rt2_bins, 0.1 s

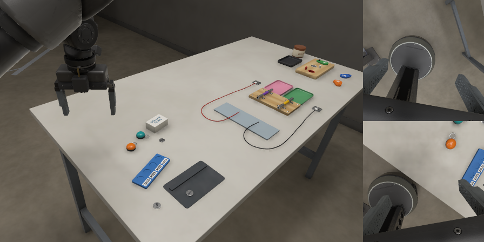R 425 -457 186, 0 0 -100, 0 -100 0, 110. L 383 -52 318, 0 0 -100, 0 -100 0, 110. Camera -176 -626 581, 81 -10 -58, -9 -99 5

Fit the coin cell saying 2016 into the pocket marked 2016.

0 133 117 124 128 128 128 88 128 128 128 128 128 128 0
